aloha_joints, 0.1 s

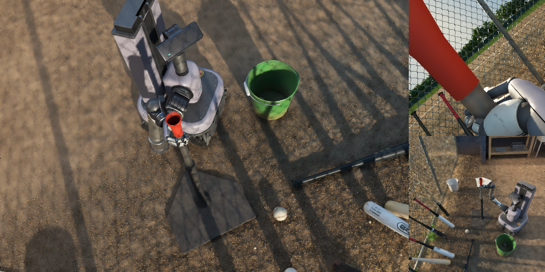R joints 153 75 111 89 -134 -92 103, 307 -492 785, 100 -2 2, -2 -100 0, 0, tips 12 38 102, 19 45 102, 2 39 103, -11 43 101. Torso joints 17. Camera 696 -1018 2029, -23 39 -89, 94 33 -10
[2.673, 1.317, 1.942, 1.545, -2.334, -1.610, 1.805, 0.00, 0.012, 0.038, 0.102, 0.019, 0.045, 0.102, 0.002, 0.039, 0.103, -0.011, 0.043, 0.101, 0.017]

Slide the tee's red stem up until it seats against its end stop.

[2.695, 1.275, 1.945, 1.492, -2.345, -1.619, 1.779, 0.00, 0.019, 0.064, 0.087, 0.017, 0.034, 0.097, 0.004, 0.033, 0.099, -0.010, 0.039, 0.100, 0.017]
